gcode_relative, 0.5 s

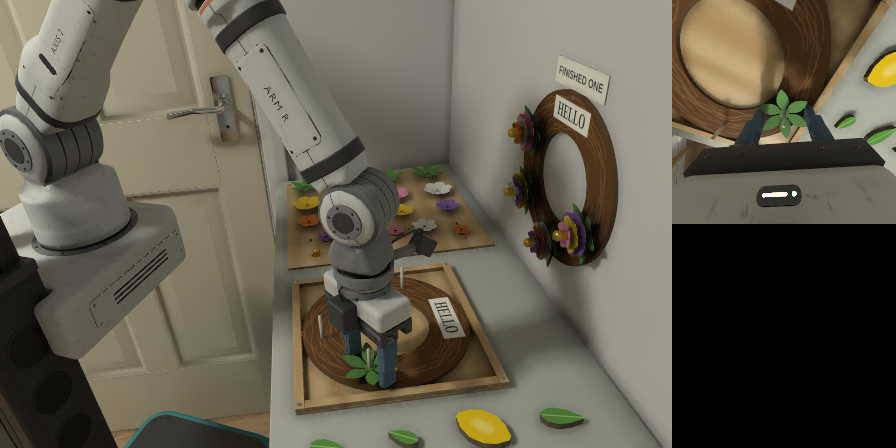R -25 -510 24, -1 -1 -100, -58 -82 1, 58. Base. Camera -473 -663 499, 81 33 -50, 33 -94 -8

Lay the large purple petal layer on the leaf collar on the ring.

G91 G1 X1.7 Y0.8 Z17.8 A0.0 B0.0 C0.0 S64.5
